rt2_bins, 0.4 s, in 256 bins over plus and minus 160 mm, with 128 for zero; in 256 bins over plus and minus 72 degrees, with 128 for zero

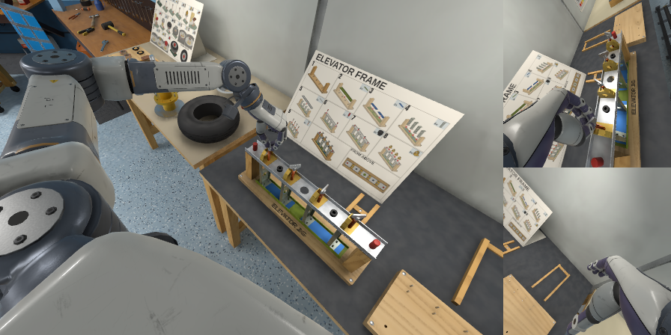R 391 -469 557, 0 0 -100, 100 0 0, 96, tips 15 -12 123, 21 106 124, 4 106 125, -13 107 122, -28 104 102. L 520 252 229, 0 1 -100, -37 93 1, 0, tips 16 -41 122, 24 -57 125, 6 -53 123, -10 -40 61, -21 -40 55. Base. Camera 112 43 700, 51 34 -79, 56 -83 0

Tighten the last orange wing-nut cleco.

0 128 128 128 128 128 128 0 128 128 128 128 128 128 128 128 128 128 128 128 128 128 128 128 128 128 128 128 51 255 128 129 129 128 126 129 128 126 128 128 128 126 127 127 126 128 128 128
